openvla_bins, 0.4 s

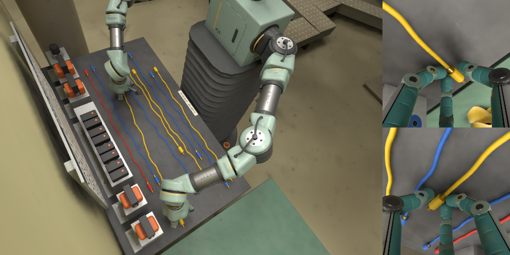R -329 -163 1115, -22 25 94, -81 49 -32, 14, tips 0 -29 147, 7 4 147, -7 4 147. L -53 338 892, -1 63 77, 95 -24 21, 14, tips 0 29 147, 7 -4 147, -7 -4 147. Base. Camera 962, 15 -47 -87

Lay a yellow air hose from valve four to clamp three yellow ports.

128 128 128 128 128 128 24 128 128 128 127 128 128 128 128 128 128 129 129 128 128 128 24 128 128 128 128 128 128 128 128 128 128 128 128
